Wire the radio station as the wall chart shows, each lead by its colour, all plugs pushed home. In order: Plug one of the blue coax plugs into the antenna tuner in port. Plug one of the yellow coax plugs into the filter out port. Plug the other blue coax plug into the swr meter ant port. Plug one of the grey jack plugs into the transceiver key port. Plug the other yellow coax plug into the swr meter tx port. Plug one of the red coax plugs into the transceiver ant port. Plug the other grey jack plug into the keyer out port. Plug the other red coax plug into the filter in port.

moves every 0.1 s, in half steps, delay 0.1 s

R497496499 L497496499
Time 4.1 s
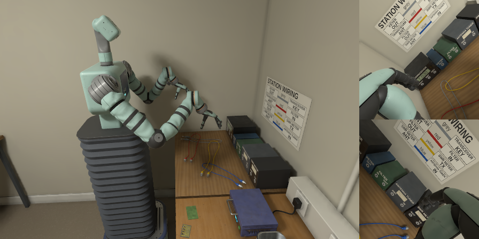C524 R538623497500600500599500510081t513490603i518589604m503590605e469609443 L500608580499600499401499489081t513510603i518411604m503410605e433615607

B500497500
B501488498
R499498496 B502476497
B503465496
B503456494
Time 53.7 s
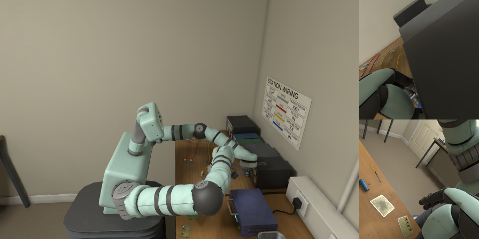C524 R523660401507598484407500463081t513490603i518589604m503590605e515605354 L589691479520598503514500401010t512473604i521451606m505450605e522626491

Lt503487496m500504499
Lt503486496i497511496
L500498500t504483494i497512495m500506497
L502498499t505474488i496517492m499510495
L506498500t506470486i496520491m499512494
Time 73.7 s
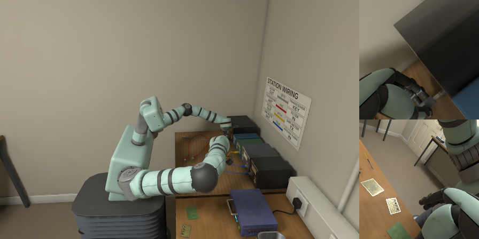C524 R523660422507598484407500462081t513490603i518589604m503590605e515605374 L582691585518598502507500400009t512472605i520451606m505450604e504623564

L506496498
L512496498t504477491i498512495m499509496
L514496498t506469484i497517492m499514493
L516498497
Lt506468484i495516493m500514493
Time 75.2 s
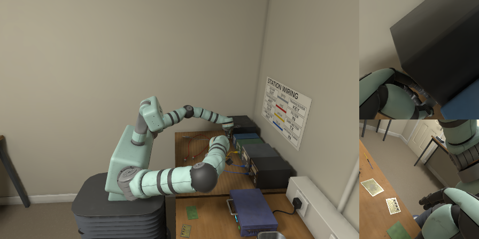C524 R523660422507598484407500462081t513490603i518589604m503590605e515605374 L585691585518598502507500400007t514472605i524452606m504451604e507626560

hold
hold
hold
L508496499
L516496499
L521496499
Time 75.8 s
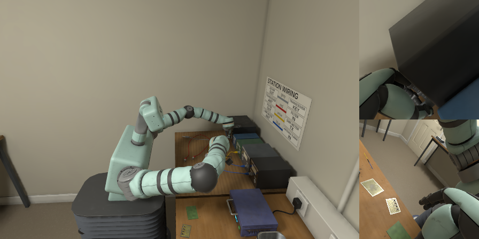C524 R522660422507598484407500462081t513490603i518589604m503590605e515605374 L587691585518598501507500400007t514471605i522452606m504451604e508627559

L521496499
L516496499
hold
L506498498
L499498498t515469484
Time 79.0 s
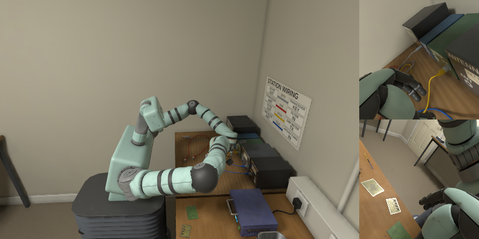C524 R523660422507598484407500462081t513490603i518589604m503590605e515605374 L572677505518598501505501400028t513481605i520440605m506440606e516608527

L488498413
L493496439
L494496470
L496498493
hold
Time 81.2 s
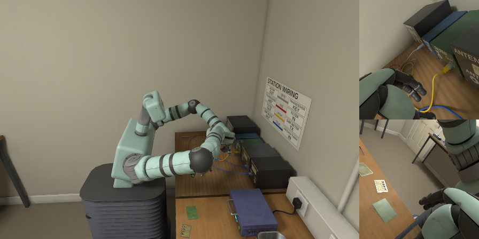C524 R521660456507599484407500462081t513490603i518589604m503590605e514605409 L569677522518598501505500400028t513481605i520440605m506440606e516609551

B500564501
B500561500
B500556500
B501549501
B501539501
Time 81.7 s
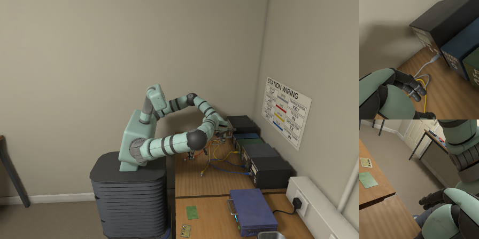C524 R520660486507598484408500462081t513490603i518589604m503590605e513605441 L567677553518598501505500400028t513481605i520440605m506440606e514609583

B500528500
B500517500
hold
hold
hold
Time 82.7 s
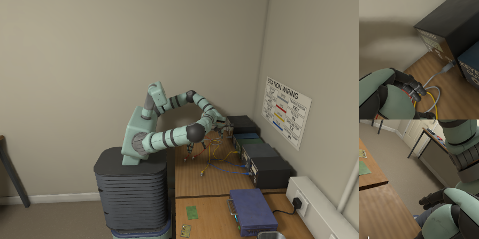C524 R520660497507598484408500462081t513490603i518589604m503590605e513605449 L567677563518598501505500400028t513481605i520440605m506440606e514609591

hold
hold
Ri501500500m501500500
Ri502500500
Rm502500500
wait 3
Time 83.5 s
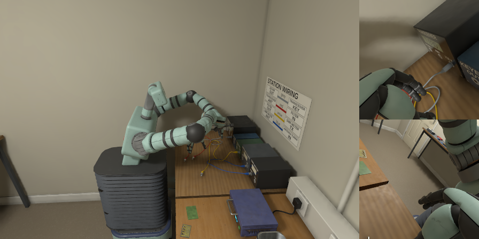C524 R520660496507598484408500462081t513490603i520589604m506590605e513605449 L567677563518598501505500400028t513481605i520440605m506440606e514609591

hold
R500510500500508500500t500503501i500493501m500496500 L496478501
R504526501500520500500t500509501i500488501m500490500 L496456501
R510542499500532500500t500511501i500486501m500488500 L496430501
R515556499500542500500t500512500i500488500m500488500 L496408501
R515566499500548500500t500511500i500489500m500488500 L496394501
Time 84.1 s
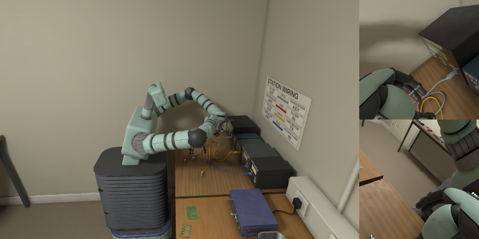C524 R522670496503598483401500484062t513501605i520574606m505577605e515614446 L567663563518598501505500400028t513481605i520440605m506440606e510601591

R516570499500550500500t500511500i500489500m500488500 L496390501
R516568499501548497500t500512500i500489500m500488500 L494390502
R515562499501544497500t500511500i500495500m500490500 L494390502
R510548499500534500500t500505500i500496500m500495500 L496394501
R506530500500524500500t500503500m500497500 L496402501
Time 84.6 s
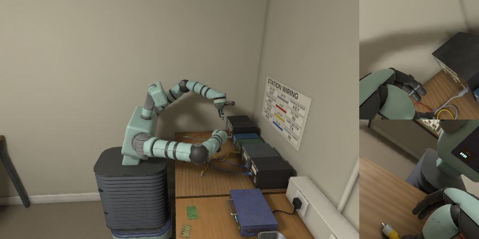C524 R527688496495598483403499525033t513516605i520561606m505561605e515630440 L566634563517598501505500400028t513481605i520440605m506440606e501586586

R503514501t500502499i500497499m500498499 L494422502
Rt501514497i500492498m500492498 L494446502
Rt500502500i500499500m500499500 L497472503
Rt501509498i500496499m500496499
Rt499495501i500504501m500503501
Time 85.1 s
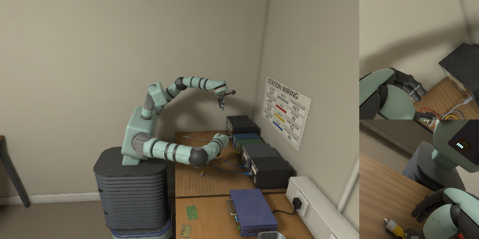C524 R527690496494598483405500530021t513523604i520556605m505557604e515632439 L566622563517598501505500400028t513481605i520440605m506440606e497583582

R498496501500502500500m500503501
hold
hold
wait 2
R499496503
R499496504
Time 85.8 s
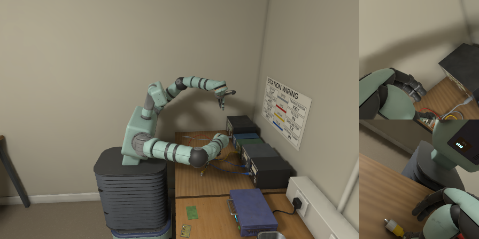C524 R527690496494598484405500531028t513519604i520559605m505560605e515632439 L566622563518598501505500400028t513481605i520440605m506440606e497583582

hold
hold
hold
R494506496499498498500t500503500i500498500m500498500
R494516487499494498500t501515496i499492498m500492497 L497498503
R493526485500492500500t500504499i500498499m500498499
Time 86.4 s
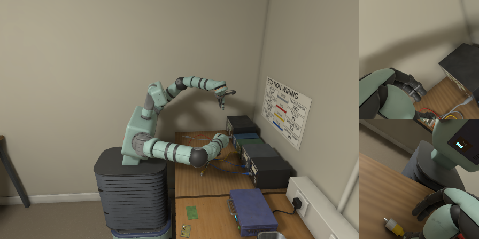C524 R527691495495598483405500530025t513521604i520558605m505559605e515632439 L566622563518598501505500400028t513481605i520440605m506440606e497583582

R494532487500494500500t501515496i499492498m499493498
R496530493500496500500t500494502i501502501m500502502
R497522497
R497512499i501504501
R498506501
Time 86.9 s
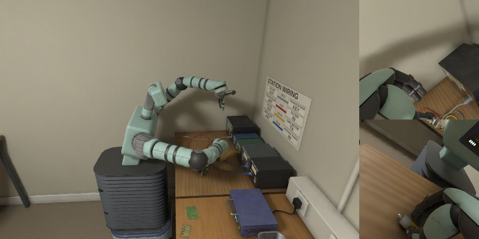C524 R527699493496598483403500526019t513524604i520555605m505556605e515636438 L566622563518598501505500400028t513481605i520440605m506440606e497583582

hold
Rm500501500
hold
hold
Rt500503500i500498500m500498501
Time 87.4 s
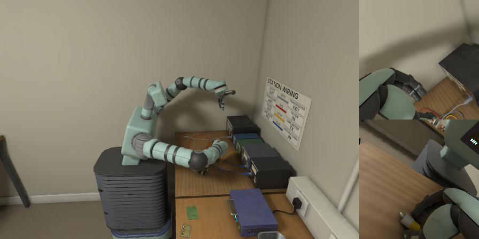C524 R527699493495599483403500526022t513522604i520556605m506556605e515636438 L566622563518598501505500400028t513481605i520440605m506440606e498583582

Rt500505500i500496500m500496501
Rt500505500i500496500
Rt500505500i500496500m500495500
Rt500504500i500496500m500495500
Rt500499500i500501500m500495500
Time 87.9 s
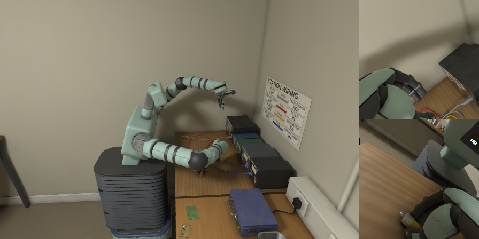C524 R527699493495599484403500526012t513527605i520552605m506552605e515636438 L566622563518598501505500400028t513481605i520440605m506440606e498583582

R498500501i500501500m500495500
Rt500505498i499497499m499499499
Rt500512497i499494499m499498499
Rt501516495i499492498m499496498
hold
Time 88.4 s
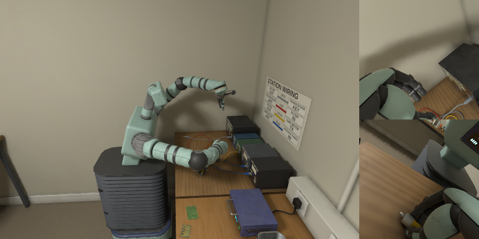C524 R527699493495599483403500526010t513528604i520551605m505550605e515636438 L566622563518598501505500400028t513481605i520440605m506440606e498583582

R498492501m500495498
R498482501
R496464501500498500500
R498446501500492500500
R505430496499476498500
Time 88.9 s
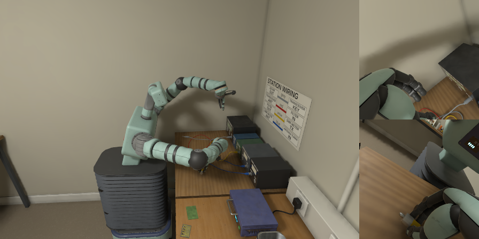C524 R527693492496599483403500523010t513529604i520551605m506550605e515632438 L566622563518598501505500400028t513481605i520440605m506440606e497583582

R514424491500458500500
R529434480498450501500
R541452472498448501500
R548472467500448500500
R550486465499448498500
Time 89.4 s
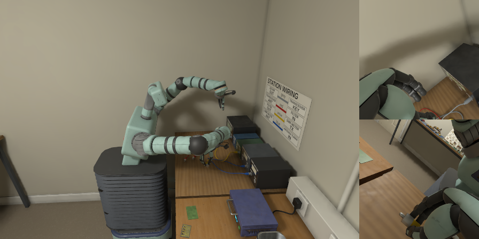C524 R536678486504599484402500479010t513529604i520551605m506550605e515616446 L566622563518598501505500400028t513481605i520440605m506440606e497583582

R549492463497448499500
R548496465497446499500
R548496465499446498500
R548496465499446498500
R548498465497448499500
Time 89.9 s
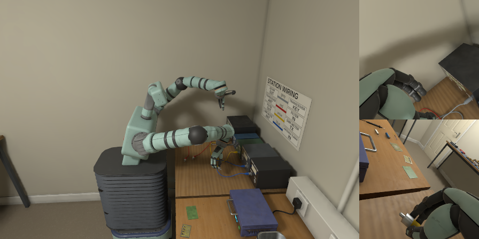C524 R550678477511599488424500435010t513529604i520551605m506550605e515608451 L566622563518598501505500400028t513481605i520440605m506440606e497583582

R548498465497448499500
R550500465499446498500
R551502464499446498500
R555508467499446498500
R556518471499446498500
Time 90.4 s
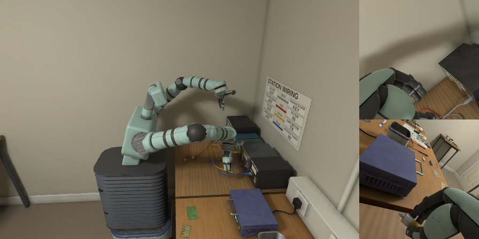C524 R565679467516599494464500407010t513529604i520551605m506550605e513606450 L566622563518598501505500400028t513481605i520440605m506440606e497583582

R557532475499448498500
R555542482500452500500t502513496i498492497
R544542492500462500500
R529536499499472498500
R513520502501484497500
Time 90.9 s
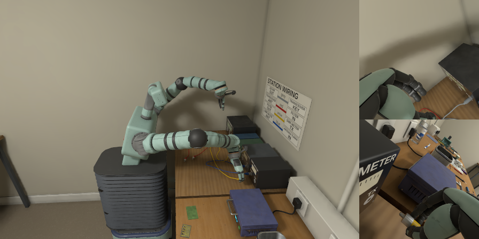C524 R578689464516599500502500400010t513528604i520551605m506550605e515613448 L566622563518598501505500400028t513481605i520440605m506440606e497583582

R503504501
hold
R498496501499500498500
hold
R499498503
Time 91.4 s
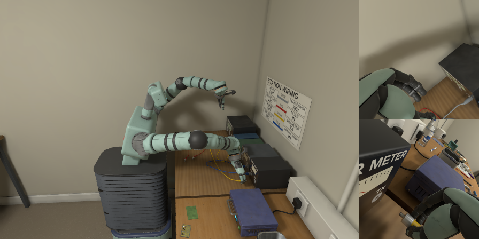C524 R578690464517598501505500400010t513528604i520551605m506550605e515614447 L566622563518598501505500400028t513481605i520440605m506440606e497583582

R507498502
R519500500500498500500
R532500502500494500500
R539500502500494500500
R532500502500496500500
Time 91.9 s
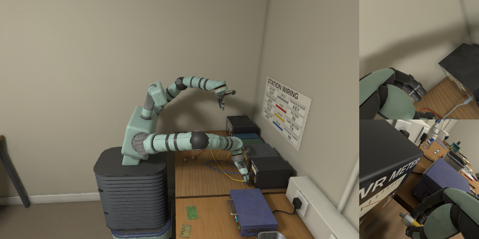C524 R585691464517599501508500400010t513528604i520551605m506550605e518617451 L566622563518598501505500400028t513481605i520440605m506440606e497583582

R524498503
R515496501
R509496501
R504496501
R503496501
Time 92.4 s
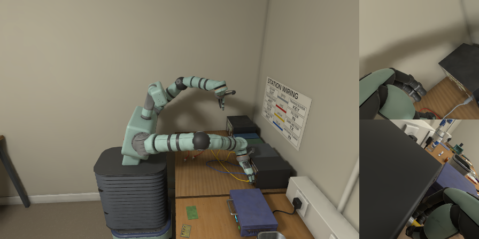C524 R590691464517599502508500400010t512528604i520551605m506550605e519619454 L566622563518598501505500400028t513481605i520440605m506440606e497582582

R503496501
hold
hold
R503496503t504516494i499491497m499493497
R508496504t506526489i498486495m499488495
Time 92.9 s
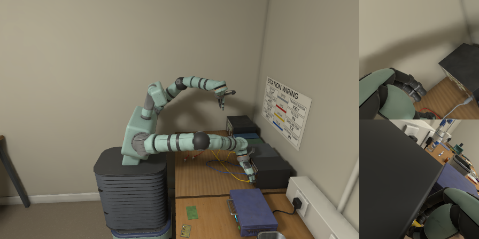C524 R590691464517599502508500400010t512528604i519551605m505550605e519620454 L566622563518598501505500400028t513481605i520440605m506440606e497583582

R509496503t506530486i498484493m499486493
R512496504t507530485i498484493
Ri497484493m499486492
hold
Rm498485492
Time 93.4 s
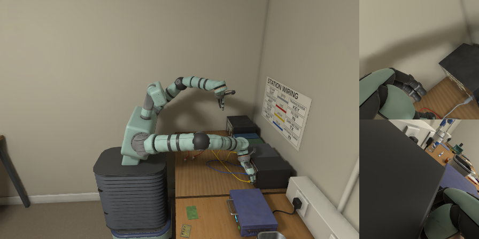C524 R592691464517599502508500400008t510530604i518550605m507550605e520621456 L566622563518598501505500400028t513481605i520440605m506440606e498583582

hold
Rt513529485
Rt515529485m497487493
hold
Rt514529485m498487494
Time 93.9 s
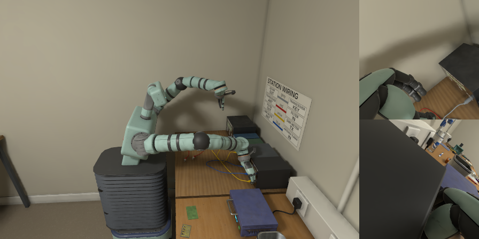C524 R592691464517599502508500400008t512529604i517550605m505549604e520621456 L566622563518598501505500400028t513481605i520440605m506440606e498583582

Rm499488494
hold
Rt512529485
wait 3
R508498498
R511498496
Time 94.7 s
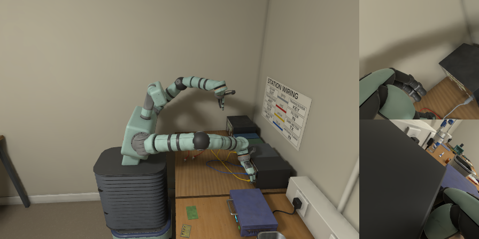C524 R592691464517599502508500400008t512529604i517550605m504548604e520621456 L566622563518598501505500400028t513481605i520440605m506440606e498583582

R516498497
R516500497
hold
R510498497
hold
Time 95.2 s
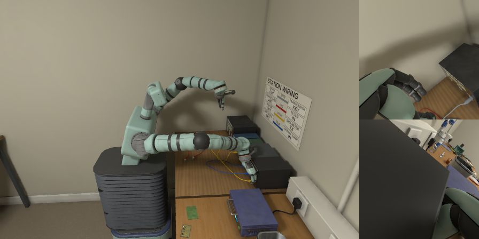C524 R593691464516599502509500400008t511528604i517550605m504548604e520622457 L566622563518598501505500400028t513481605i520440605m506440606e498583582

hold
R502498499
R496498499
R491498499
R489496499
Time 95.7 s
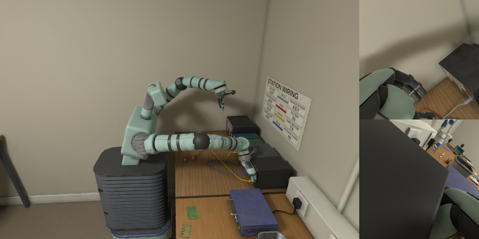C524 R592691464517599502509500400008t512528604i517549605m504548604e520621455 L566622563518598501505500400028t513481605i520440605m506440606e498583582

R489496499
hold
hold
hold
R497496499t509523490i499489496m500492496
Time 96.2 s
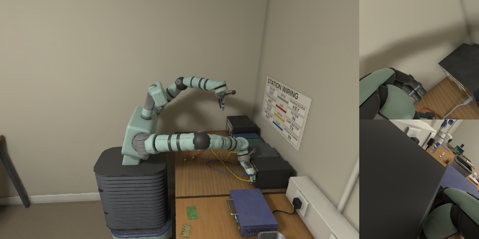C524 R592691464517599502509500400008t516528605i517549605m504548604e519620454 L566622563518598501505500400028t513481605i520440605m506440606e497582582

Rt503508498i500496499m500497499
R497494499t500499500i500501500m500501500
R497490499t500499500i500501500m500502500
R496480499t500499499i500502500m500502500
R492468501t500499499i500503500m500503500
R483456506t500495499i500506500m500506500
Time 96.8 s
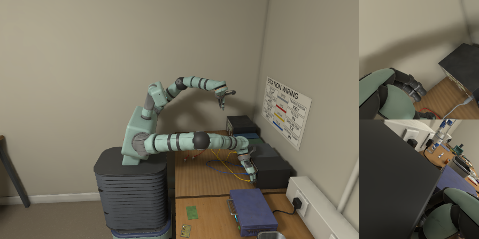C524 R591688463517599502508500400013t516525604i518552605m504550604e519618454 L566622563518598501505500400028t513481605i520440605m506440606e497582582

R472444511t498493500i501508500m501508500
R456436521498502501500i502506501m501507501
R444432527498504501500
R435434534500504500500t498499500
R432440535500504500500i501500500m501501500
